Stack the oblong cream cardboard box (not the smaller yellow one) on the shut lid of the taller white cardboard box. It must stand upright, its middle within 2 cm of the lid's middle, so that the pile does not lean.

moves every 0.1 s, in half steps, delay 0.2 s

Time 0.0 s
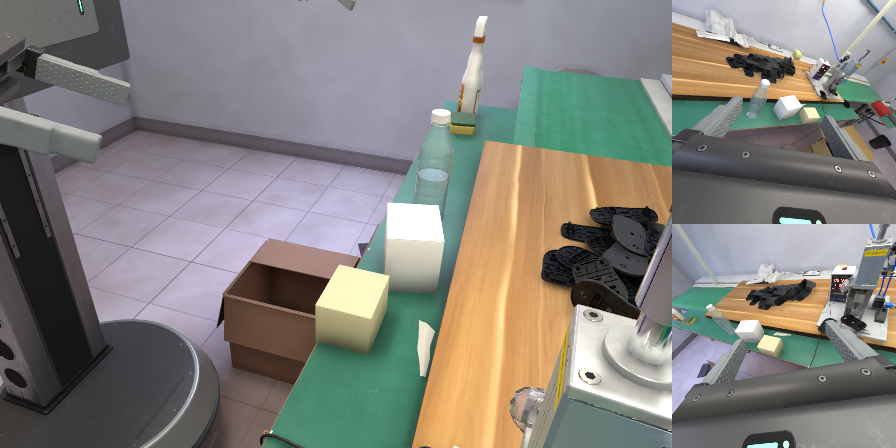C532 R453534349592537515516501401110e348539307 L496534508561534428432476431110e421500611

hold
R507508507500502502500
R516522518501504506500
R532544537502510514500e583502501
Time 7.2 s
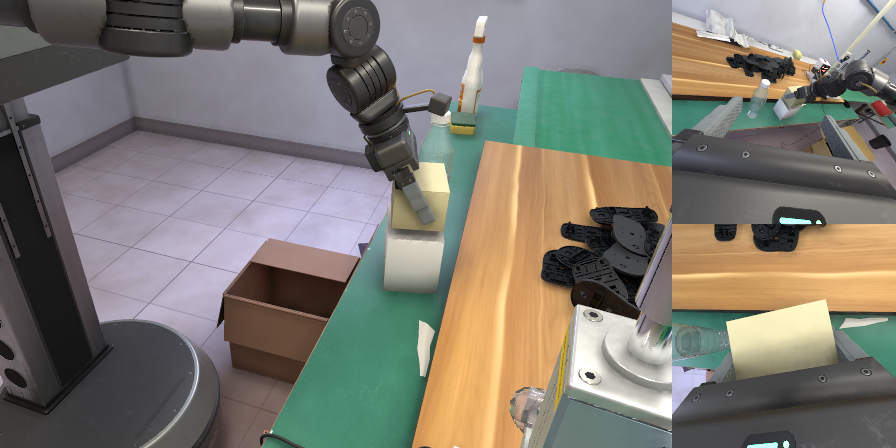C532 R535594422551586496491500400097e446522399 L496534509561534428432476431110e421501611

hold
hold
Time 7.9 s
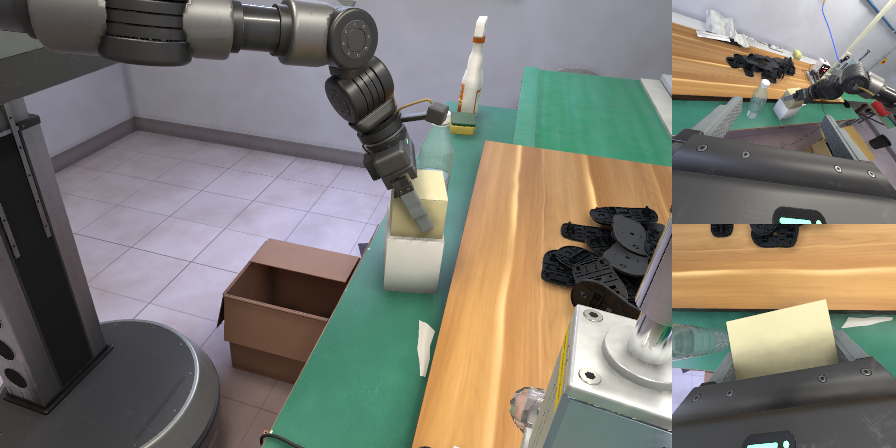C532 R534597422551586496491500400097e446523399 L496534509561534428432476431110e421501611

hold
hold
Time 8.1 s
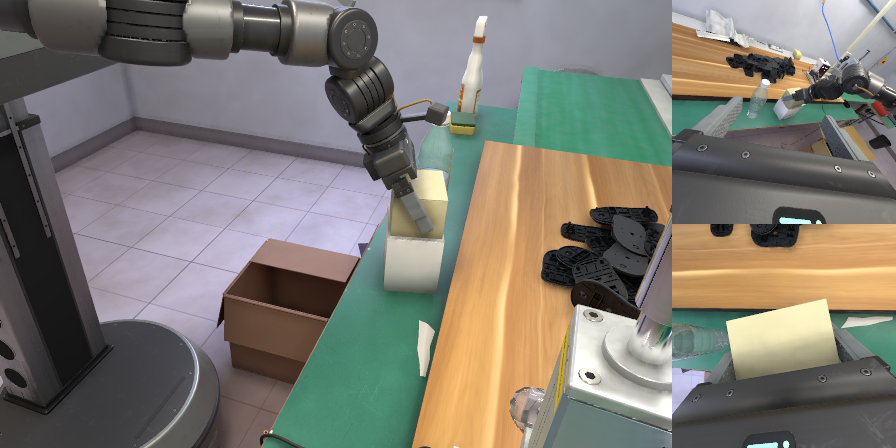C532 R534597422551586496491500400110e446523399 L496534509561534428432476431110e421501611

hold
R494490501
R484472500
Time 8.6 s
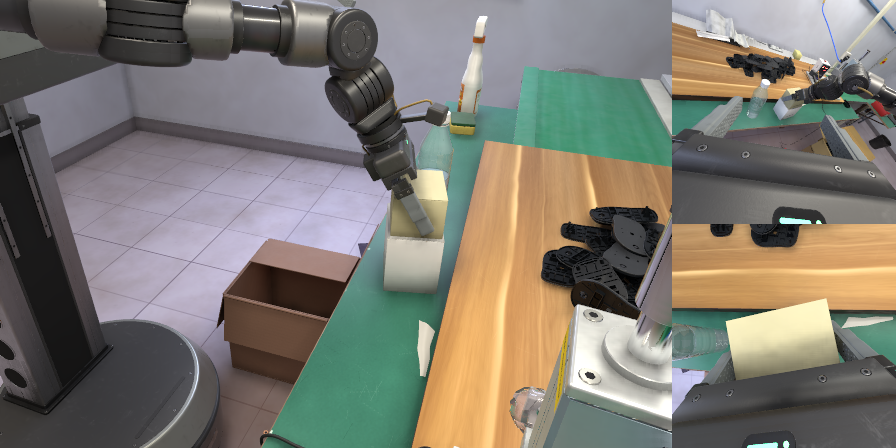C532 R534596423551586496491500400110e446522396 L496534509561534428432476431110e421501611

R446404504499500488500e491434422
R444396504500500484500
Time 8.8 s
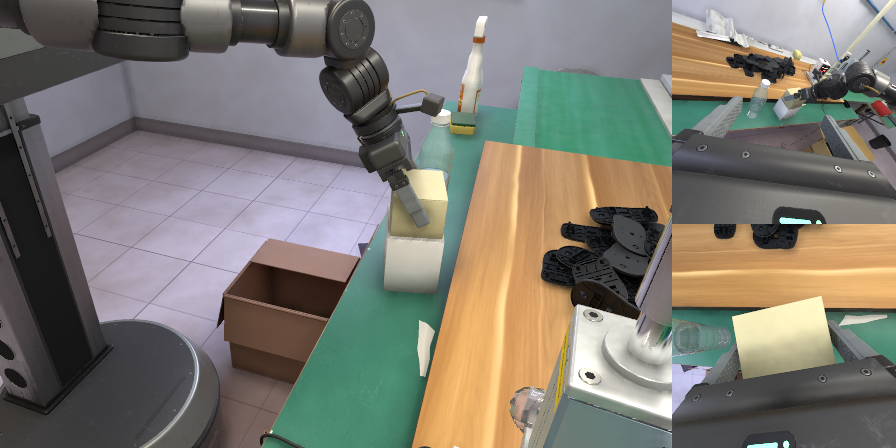C532 R531590423552586495491500400110e445517389 L496534509561534428432476431110e421501611

R448408504498500484500
R462426502499500488500
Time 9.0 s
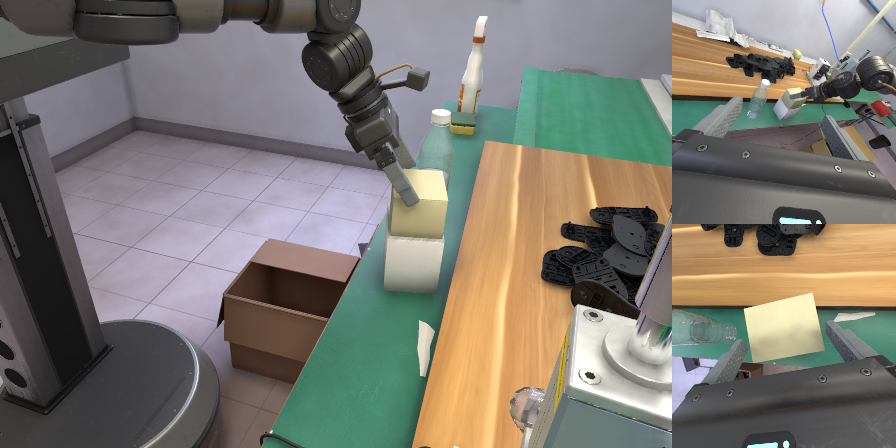C532 R525580423556583495491500400110e444510382 L496534508561534428432476431110e421501611

R476456503499500492500
R490480501
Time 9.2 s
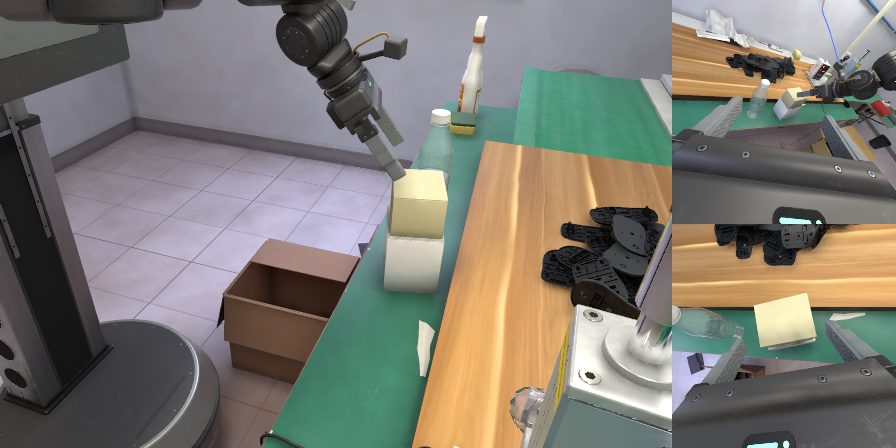C532 R521573423560580495491500400110e444508379 L496534508561534428432476431110e421501611

hold
hold
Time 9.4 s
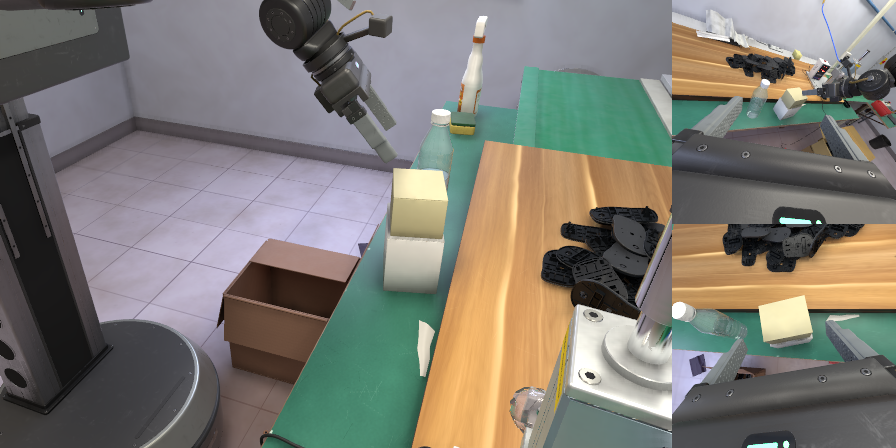C532 R519568424562578495491500400110e443505377 L496534509561534428432476431110e421501611

hold
hold
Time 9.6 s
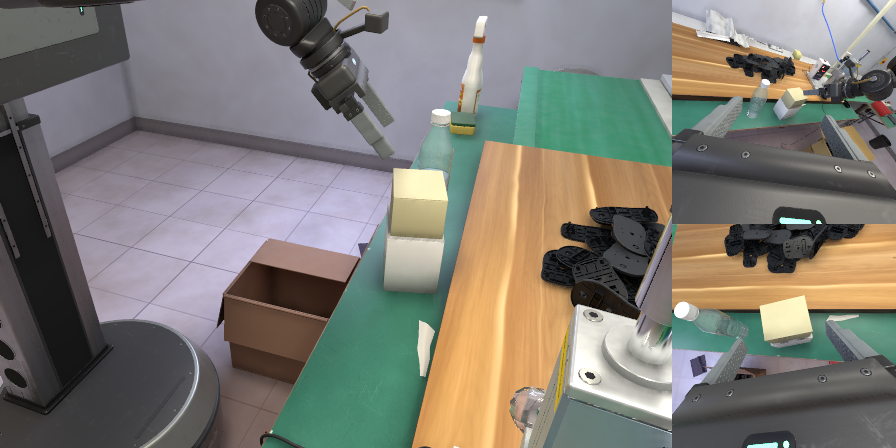C532 R518567424563578495491500400110e443504376 L496534509561534428432476431110e421501611

hold
hold
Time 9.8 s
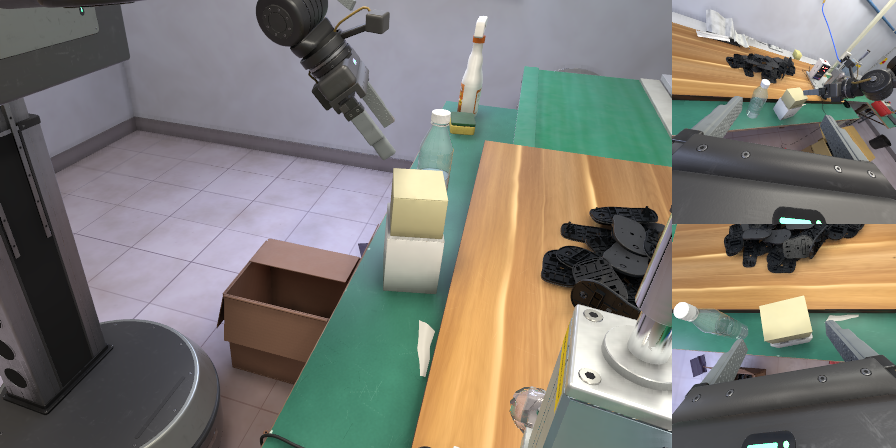C532 R518567424562578495491500400110e443504376 L496534508561534428432476431110e421501611

hold
hold
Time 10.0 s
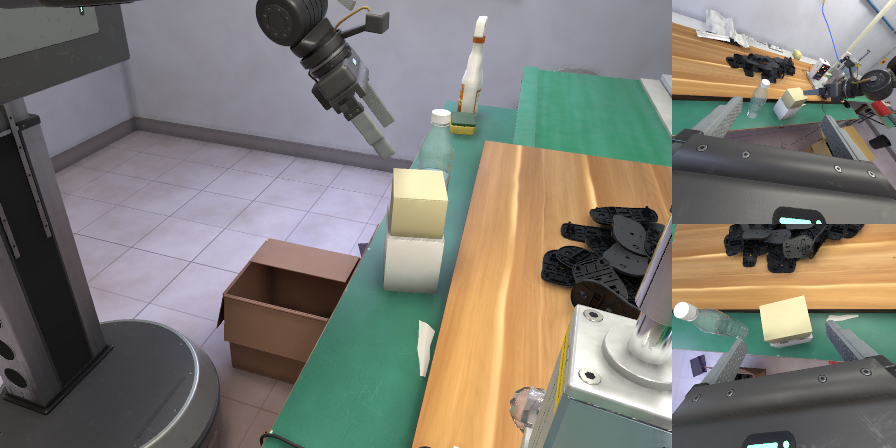C532 R518567424562578495491500400110e443504376 L496534508561534428432476431110e421501611

hold
hold
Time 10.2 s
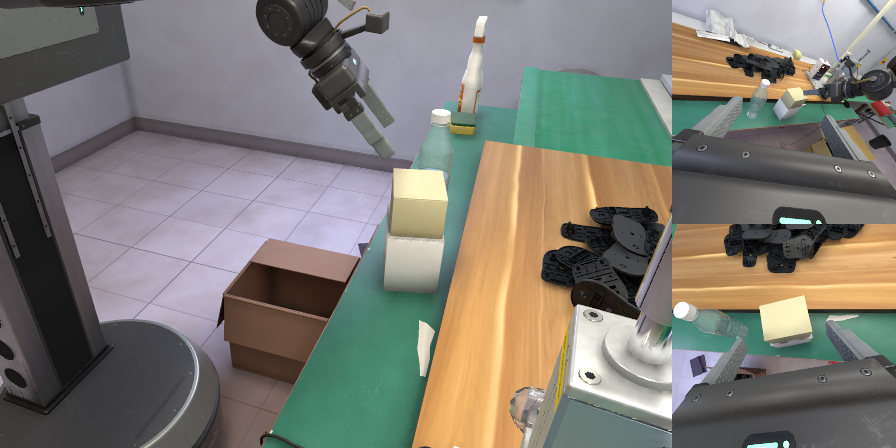C532 R518567424562578495491500400110e443504376 L496534508561534428432476431110e421501611

hold
hold
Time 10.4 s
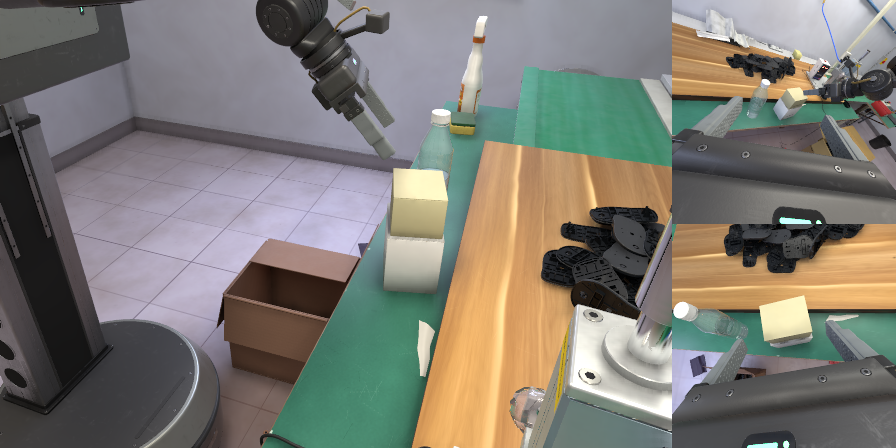C532 R518567424562578495491500400110e443504376 L496534508561534428432476431110e421501611

done
